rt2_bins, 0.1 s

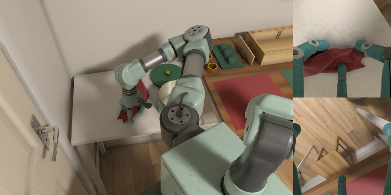R 378 59 154, 0 0 -100, 0 100 0, 142, tips 0 -82 147, 71 41 147, -71 41 147. L 47 546 21, 0 0 -100, -58 -82 0, 54, tips 0 35 147, 30 -18 146, -30 -18 146. Base. Camera -197 -73 884, 30 58 -75, 87 -50 -4

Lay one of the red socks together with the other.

0 128 128 128 128 128 128 0 128 128 128 128 128 128 128 128 128 128 128 128 128 128 128 175 128 128 128 128 128 128 128 128 128 128 128 128
